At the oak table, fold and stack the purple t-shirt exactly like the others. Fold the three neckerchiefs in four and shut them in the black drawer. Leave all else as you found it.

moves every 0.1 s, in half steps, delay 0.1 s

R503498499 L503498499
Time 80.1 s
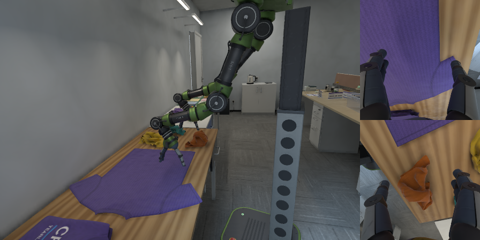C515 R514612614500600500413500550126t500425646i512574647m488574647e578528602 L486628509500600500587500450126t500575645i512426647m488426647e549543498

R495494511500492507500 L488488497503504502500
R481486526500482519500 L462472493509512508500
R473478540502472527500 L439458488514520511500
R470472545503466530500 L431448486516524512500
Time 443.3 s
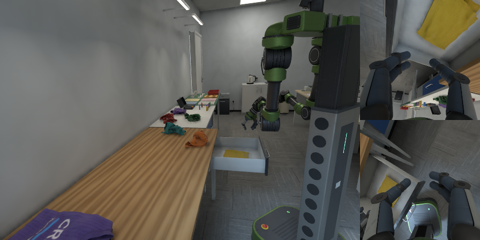C515 R687615685463585537590524536038t500472646i512527647m488527647e724589586 L636627636499595533401503489038t500528645i512473647m488473647e633587538

R575472535518490509500 L529484525509482496500
R575470535515490510500 L528484527508482498500
R572472533514490508500 L525484525507482497500
R551480524510492506500 L518488516504488498500
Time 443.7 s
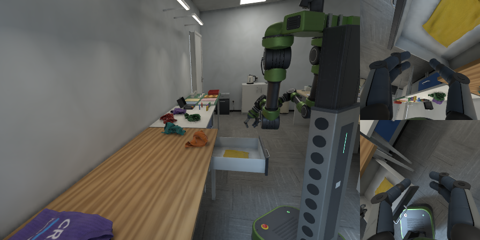C515 R700611691455579542586525545038t500472646i512527647m488527647e727588592 L641625641497593537403506478038t500528645i512473647m488473647e636586544

R526488511
hold
R499496497
hold
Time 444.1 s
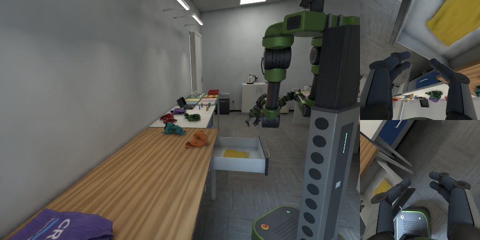C515 R705609694452576544584525548038t500472646i512527647m488527647e729587594 L643624643497592538404507474038t500528645i512473647m488473647e636585545

hold
hold
hold
hold
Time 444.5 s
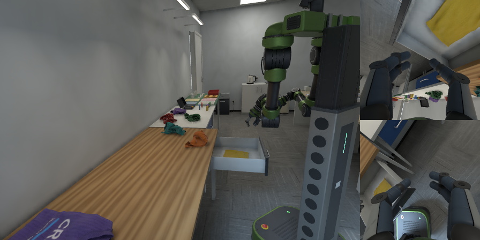C515 R705609694453576544584525548038t500472646i512527647m488527647e729587594 L643624643497592538404507474038t500528645i512473647m488473647e636585545

R498496496
hold
hold
hold
hold
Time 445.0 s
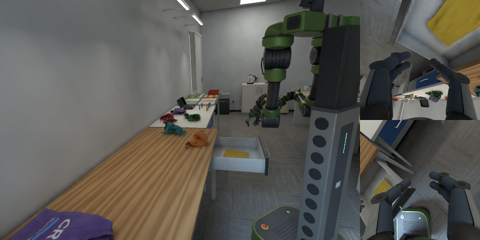C515 R705609694453576544584525548038t500472646i512527647m488527647e729587594 L643624643497592538404507475038t500528645i512473647m488473647e636585545

R499488497e499490502 L498488499e501490503
R499472497e499474502 L499474497e499474502
R499458497e499460502 L499458497e500460500
R499456497e499456502 L499456497e500456500
R499466497e499466502 L499468497e500466500
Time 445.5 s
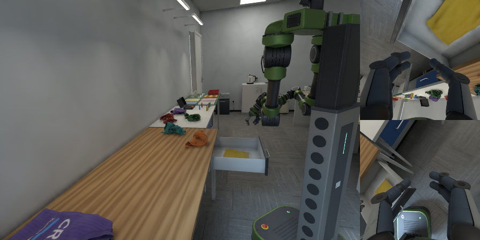C515 R705604694453576544584525548038t500472646i512527647m488527647e729582594 L643619643497592538404507475038t500528645i512473647m488473647e636580545

hold
hold
hold
hold
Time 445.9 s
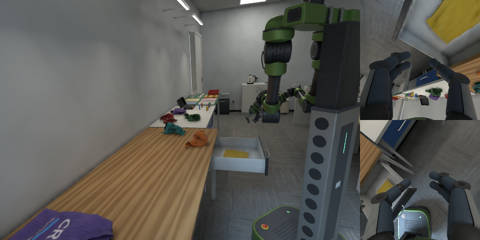C515 R705601694453576544584525548038t500472646i512527647m488527647e729580594 L643616643497592538404507475038t500528645i512473647m488473647e636578545

B502502503
R499498497 B508507511
B516514523
B525522535
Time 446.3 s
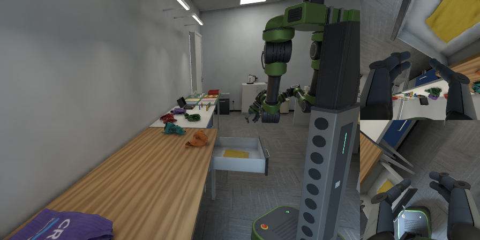C515 R700601695451576543583525550038t500472646i512527647m488527647e722580597 L638616643495592538404507472038t500528645i512473647m488473647e632578545

B532529546
B539536555
B543541562
B546544567
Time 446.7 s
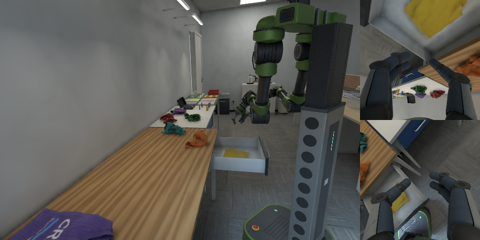C515 R655601701446576535575525561038t500472646i512527647m488527647e690580608 L602616641490592537409507459038t500528645i512473647m488473647e609578542

B547545570
L503496495 B547546571
B546545569
B544542565
